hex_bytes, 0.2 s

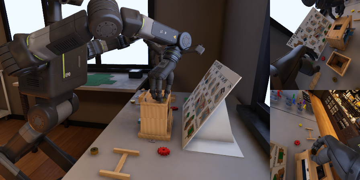R 97 210 626, 0 100 0, -77 0 -64, 18, tips 14 30 124, 24 64 125, 6 63 125, -10 43 56, -22 42 51. L 120 155 958, 0 100 0, -68 0 73, 26, tips 15 -26 124, 24 -67 125, 6 -67 125, -10 -40 66, -22 -39 59. Base. Camera 377, -1 28 96, 100 2 0

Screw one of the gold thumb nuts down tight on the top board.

8008008007F78177A0F7A8027D581A80380C80E800800800800800800800800800800800800800800800B9D800800800800800800800800800800800800800800800800800800
